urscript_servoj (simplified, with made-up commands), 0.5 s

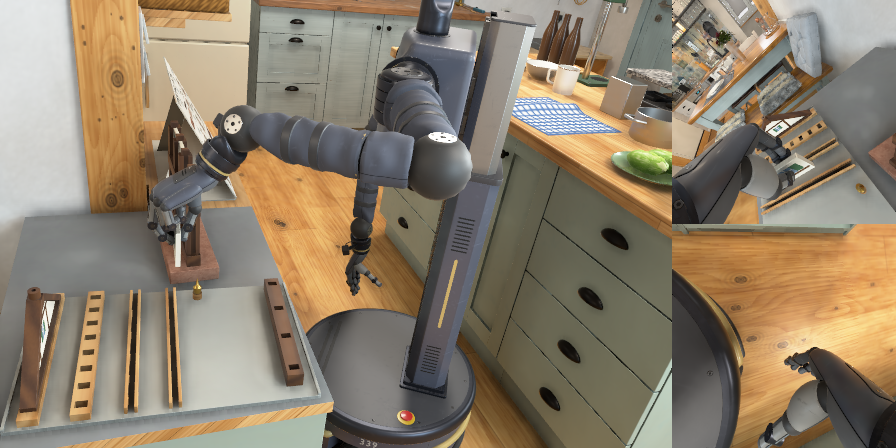R joints 21 25 -127 39 -123 11 -94, 121 -309 288, -65 17 -74, 69 -29 -67, 96, tips 15 -12 123, 21 106 124, 4 106 125, -13 107 122, -28 104 102. L joints 88 109 -91 121 61 -61 50, 386 543 895, 0 0 -100, -86 -51 0, 4, tips 15 -36 124, 24 -54 125, 6 -55 125, -10 -41 57, -22 -41 52. Torso joints 603. Base. Camera -10 1325 1413, 14 -87 -48, -97 -22 12
right: servoj([0.3667, 0.4361, -2.2157, 0.6865, -2.1451, 0.1908, -1.6445])
right: rq_move(0)
right: set_thumb([0.015, -0.012, 0.123])
right: set_index([0.021, 0.106, 0.124])
right: set_middle([0.004, 0.106, 0.125])
right: set_ring([-0.013, 0.107, 0.122])
right: set_little([-0.028, 0.104, 0.102])
left: servoj([1.5351, 1.9035, -1.5906, 2.1047, 1.0671, -1.0633, 0.8786])
left: rq_move(245)
left: set_thumb([0.015, -0.036, 0.124])
left: set_index([0.024, -0.054, 0.125])
left: set_middle([0.006, -0.055, 0.125])
left: set_ring([-0.010, -0.041, 0.057])
left: set_little([-0.022, -0.041, 0.052])
set_torso([0.603])
set_base([0.000, 0.000, 0.0000])

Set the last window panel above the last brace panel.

left: servoj([1.6135, 1.7169, -1.2869, 2.1662, 1.2078, -1.4971, 0.9848])
left: rq_move(255)
left: set_thumb([0.016, -0.046, 0.121])
left: set_index([0.023, -0.049, 0.124])
left: set_middle([0.006, -0.049, 0.122])
left: set_ring([-0.011, -0.042, 0.057])
left: set_little([-0.022, -0.041, 0.051])
set_base([0.000, 0.000, 0.0003])
